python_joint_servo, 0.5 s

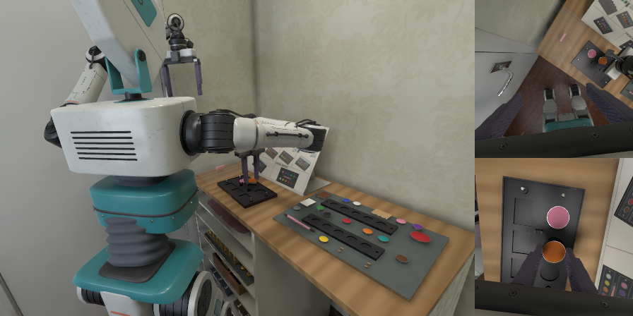R joints 70 51 -74 108 -102 95 12, 437 -234 51, 0 0 -100, 69 -72 0, 45. L joints 135 6 -99 57 -49 111 -125, 439 37 436, 0 0 -100, 0 -100 0, 128. Torso joints 351. Base. Camera -470 -430 480, 91 26 -33, 25 -97 -7
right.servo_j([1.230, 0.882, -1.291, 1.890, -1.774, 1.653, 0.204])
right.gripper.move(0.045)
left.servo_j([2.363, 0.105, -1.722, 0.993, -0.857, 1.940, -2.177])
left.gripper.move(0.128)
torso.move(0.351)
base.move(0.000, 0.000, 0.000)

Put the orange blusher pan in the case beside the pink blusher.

right.servo_j([1.206, 0.883, -1.303, 1.885, -1.798, 1.625, 0.198])
right.gripper.move(0.036)
